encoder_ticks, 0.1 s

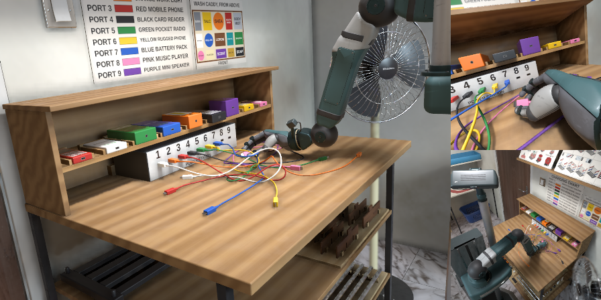R joints -96 75 87 -58 61, -55 700 796, -60 64 -48, 62 75 23, 21, tips 16 30 124, 24 66 126, 6 66 125. Torso joints 645. Base. Camera -1024 7 1117, 75 61 -25, 61 -79 -8
952,2899,3041,1386,2740,21,16,30,124,24,66,126,6,66,125,645,0,0,2048

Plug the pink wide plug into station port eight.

953,2898,3042,1385,2732,20,15,29,125,24,64,126,6,64,126,645,0,0,2048
